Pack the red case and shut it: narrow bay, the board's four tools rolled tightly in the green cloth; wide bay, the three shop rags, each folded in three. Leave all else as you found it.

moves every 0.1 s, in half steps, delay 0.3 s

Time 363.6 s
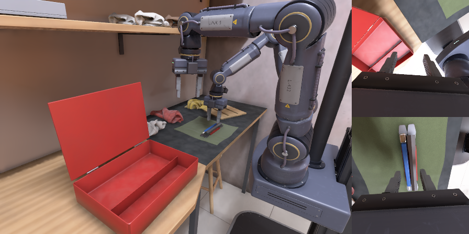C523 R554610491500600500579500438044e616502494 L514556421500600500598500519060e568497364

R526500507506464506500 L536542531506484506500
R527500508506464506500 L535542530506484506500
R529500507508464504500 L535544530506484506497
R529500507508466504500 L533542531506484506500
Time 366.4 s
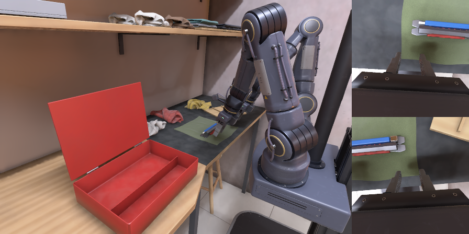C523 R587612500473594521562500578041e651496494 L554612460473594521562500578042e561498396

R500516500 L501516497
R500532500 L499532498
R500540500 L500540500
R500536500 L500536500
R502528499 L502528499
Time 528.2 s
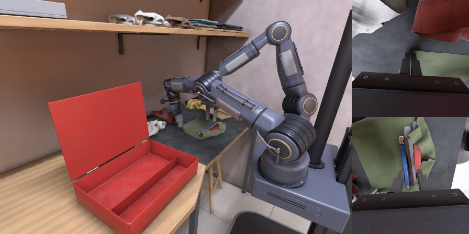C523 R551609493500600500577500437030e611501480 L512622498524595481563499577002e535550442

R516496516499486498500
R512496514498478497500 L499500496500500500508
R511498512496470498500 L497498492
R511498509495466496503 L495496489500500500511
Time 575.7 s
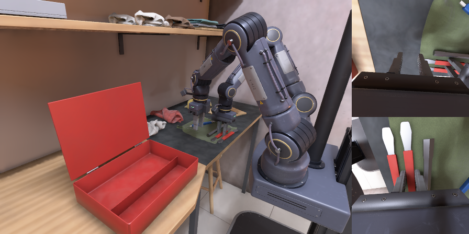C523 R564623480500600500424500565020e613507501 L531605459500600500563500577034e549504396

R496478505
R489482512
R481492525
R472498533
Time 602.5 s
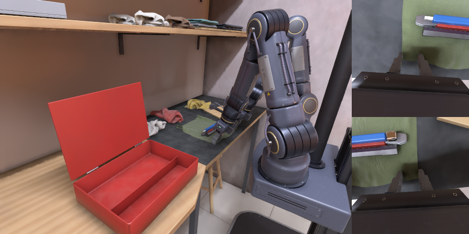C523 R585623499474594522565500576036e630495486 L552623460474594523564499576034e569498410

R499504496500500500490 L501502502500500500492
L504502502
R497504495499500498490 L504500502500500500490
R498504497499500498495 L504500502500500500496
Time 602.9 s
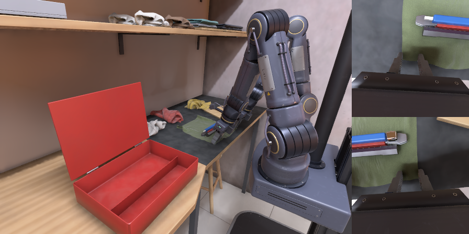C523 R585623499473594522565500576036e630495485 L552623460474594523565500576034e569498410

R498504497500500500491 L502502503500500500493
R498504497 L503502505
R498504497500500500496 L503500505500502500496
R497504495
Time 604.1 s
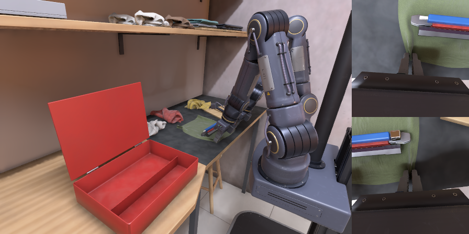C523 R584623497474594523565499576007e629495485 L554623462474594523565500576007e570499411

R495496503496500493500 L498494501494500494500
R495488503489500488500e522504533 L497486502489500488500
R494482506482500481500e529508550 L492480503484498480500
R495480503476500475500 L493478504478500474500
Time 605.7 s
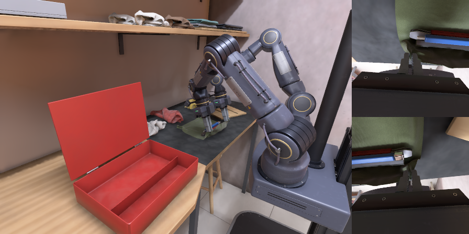C523 R576613504531591473565500576007e617508507 L546613468531591474565500576007e539517416

R492502506480500477500 L490502507479500476500
R494500506484500480500 L493502504482500481500
R497500502490500485500 L497502502489500488500
hold
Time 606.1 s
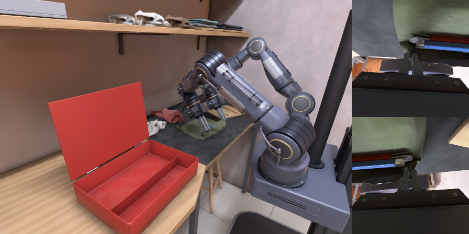C523 R573614506546579460565501576007e606518513 L544613470547579461565500576007e534530426

R503498498500500500500 L502498496
R502498499
hold
hold
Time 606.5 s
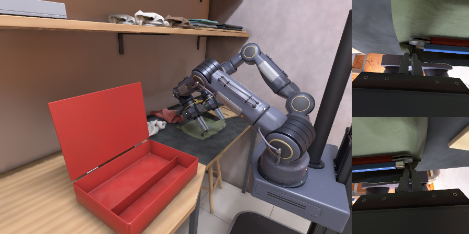C523 R572614507554570454565500576007e600525515 L542613471554571455565500576007e532538430

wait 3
R497500502502500503500 L493500504502500503500
R490500507504500507500 L488500511504500507500
R486502512509500511500 L485500513509500511500
R486502512512500514500 L485502513511500512500
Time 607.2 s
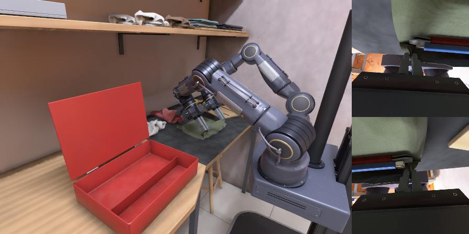C523 R572614507554571454565500576007e600525515 L542613471554571455565500576007e532537430

R488504511512500514500 L485504510512500514500
R487506509509500511500 L487508509511500512500
R488508508507500507500 L488508508508500509500
R490506507506500506500 L492508506
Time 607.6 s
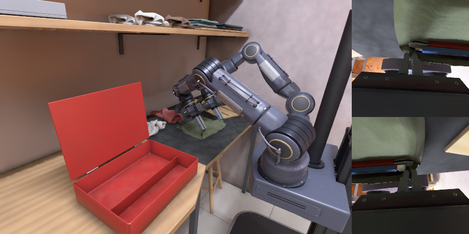C523 R570614509549577458565500576007e601523514 L539614474549577459565500576007e533536430

L497504502502500503500
R500500500 L500500500
hold
hold
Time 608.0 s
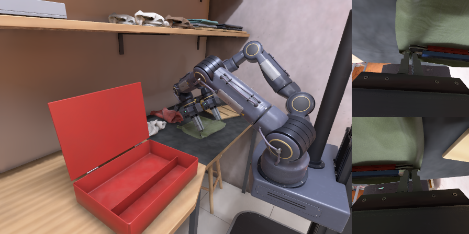C523 R567616511544582463565500576007e602522514 L537616476544582463565500576007e533535430

hold
R503500501500500500507 L498500497500500500506
R502500503 L495500496500500500507
R502500503
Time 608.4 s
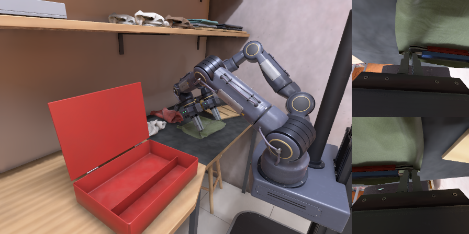C523 R567616512544582463565500576007e602522514 L537616476543582463565500576007e533535430

hold
hold
R502500499500500500508 L501500497500500500505
R502500503 L498500497
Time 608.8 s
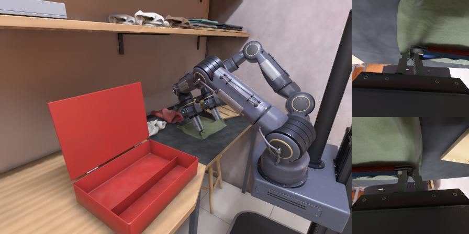C523 R567616512544582463565500576014e602522514 L536616476543582463565500576014e533535429

R500498507501500502504 L495500496500500500505
R495494513502500503500 L490496499501500502500
R488490518504500507504 L488494503502500503504
R477484523511500512500 L482490509506500506500
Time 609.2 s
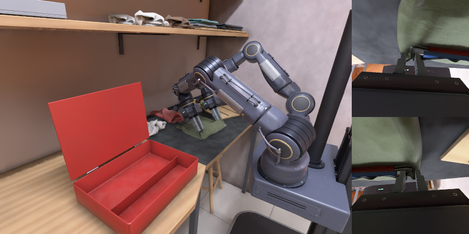C523 R567616512544582463565500576022e602522514 L536616476543582463565500576019e533535429

R467476527514500517500 L480486516508500509503
R459478532513500515500 L471482525512500514500
R454488536512500514503 L465482531513500515500
R451494538511500512500 L454484538514500517500
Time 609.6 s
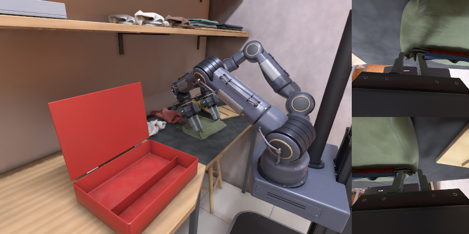C523 R564615516540585466565500576030e603521514 L533615477542584465565500576028e533535429

R451494538511500512500 L448488545514500517503
R454494538511500512500 L445490547513500515500
R456494535511500512500 L447492543513500515500
R471494522507500507500 L467494527509500511500
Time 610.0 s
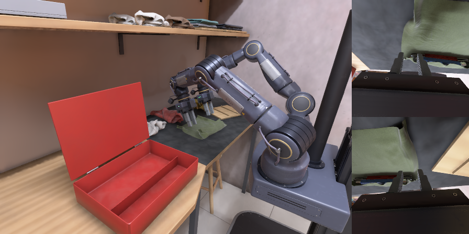C523 R556612523532591473565500576033e602522514 L527612482534589471565500576031e534534430

L487496509
hold
hold
hold
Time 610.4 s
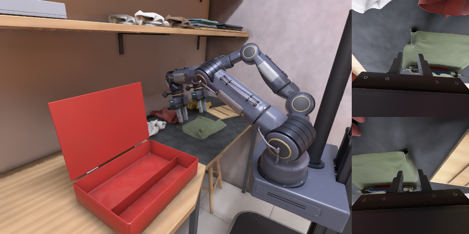C523 R546611531524595479565500576033e599525514 L515610492524595480565500576034e535538434

hold
hold
R501498497
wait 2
R492512506502500503500 L492512506501500502500
R483526511503500505500 L481526515503500505500
R478534515506500506500 L476534518503500505500
R479532512506500506500 L477532516505500504500
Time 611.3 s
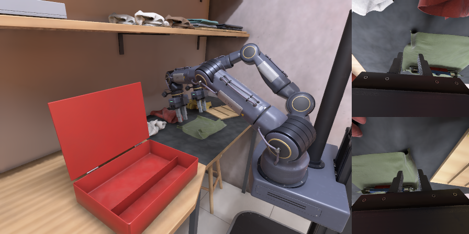C523 R546611531524595480565500576033e599525514 L515610492523595480565500576034e535538434

R487524506 L484526508505500504500
R496518501 L494518502502500503500
R499514498 L500516500
R502514499 L502516499
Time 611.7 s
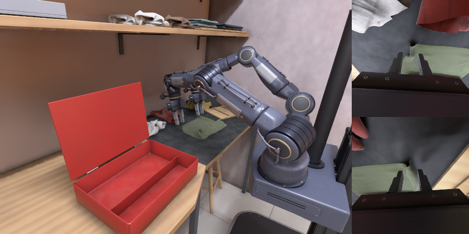C523 R542617534520596483565500576033e596529514 L510616496521596483565500576034e535544438

R502514499 L501514497
R502514499500500500492 L501514497500500500492
R501508497 L502508499
R501502497500500500486 L503502501500500500485
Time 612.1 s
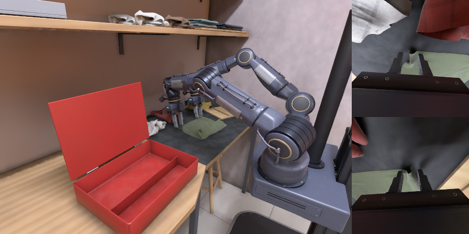C523 R541621534520597483565500576033e594531515 L509620496520597483565500576034e534546439

R499498496
R499498496500500500479 L503498501500500500482
R499498496
L504500499
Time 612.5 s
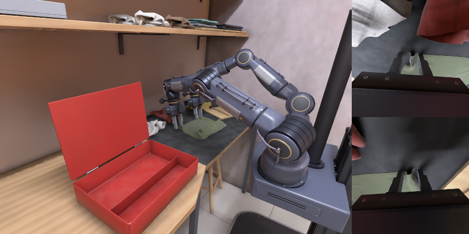C523 R541623534520596483565500576033e594532515 L509622497520597483565500576029e534547439

hold
L502498499
hold
R501500497501500502494 L501498497500500500494
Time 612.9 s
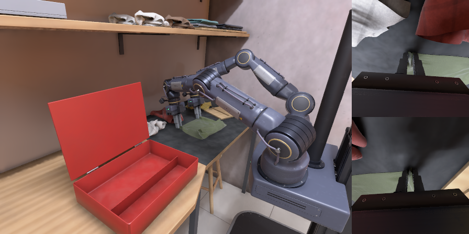C523 R541623534520596483565500576012e594532515 L510623497520597483565500576011e534547439

R501500497501500502494 L501498497500500500494
R501498497500500500494 L501498497501500502494
hold
hold
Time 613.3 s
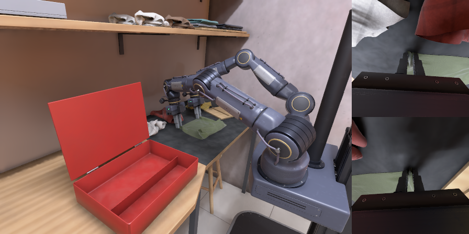C523 R541623534520597483565500576012e594531515 L510622497520597483565500576011e534548439

hold
hold
hold
hold
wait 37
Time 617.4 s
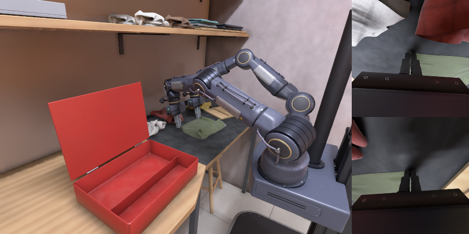C523 R540623534520597483565500576003e594532515 L509622497519597484565500576003e534547439

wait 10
R503486498 L504486495
R507470496 L507470493e495490489
R509456492 L511456491e497480485
R511452488 L511452491e502476489
R513450487 L515450487e507468488
R519450485 L518450483
R524450482 L523450480
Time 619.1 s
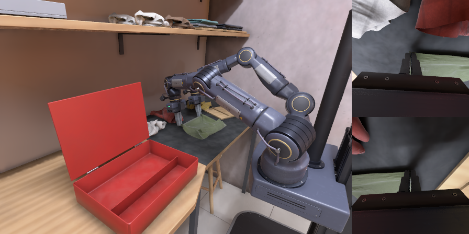C523 R541618533520597483565500576003e596529514 L510617496519597484565500576003e534544437

R526452478 L526452478
R528458474 L529458475
R530460473 L530460473499500498500
R531466474 L532466472
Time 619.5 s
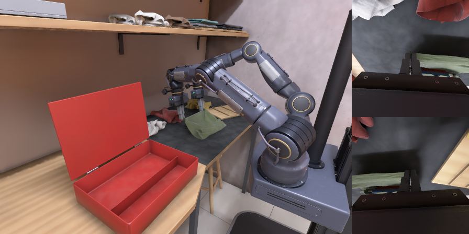C523 R545608530520597483565500576003e601521512 L514607493519597484565500576003e536535433

R529472475 L530472473
R524480479 L524480479
R519484482 L519486482
R512492489
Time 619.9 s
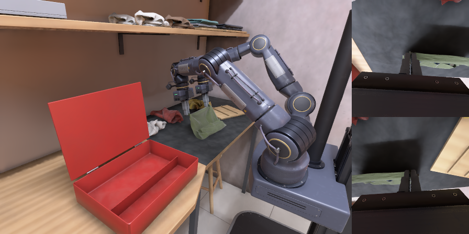C523 R551600525520597483565500576003e608514509 L520599488519597483565500576003e538527426

hold
L502498499
hold
hold
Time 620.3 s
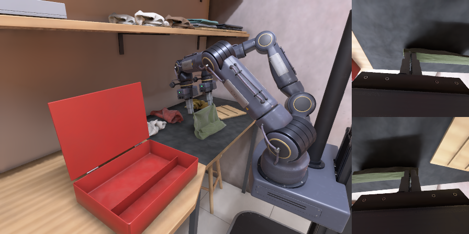C523 R555597522520597483565500576003e612511507 L524596485519597483565500576003e539522423

L501498497
hold
R502496499 L499496498
R500494500 L500494500
R500492500 L500494500
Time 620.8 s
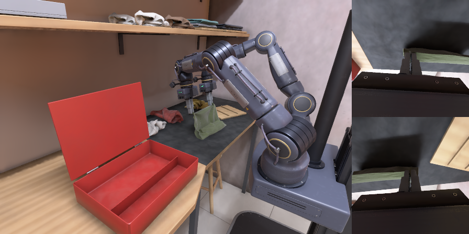C523 R555597522520597483565500576003e612511507 L524596485520597483565500576003e539522423

R499492498 L500494500
R499492498 L499492498
R500492500 L499492498
hold
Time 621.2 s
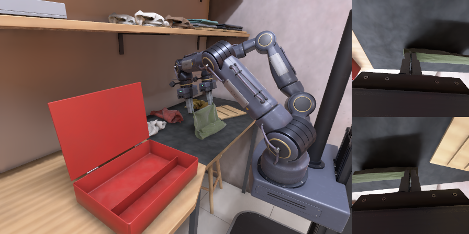C523 R555596522520597483565500576003e612511507 L524596485520597483565500576003e539522423

hold
hold
hold
hold
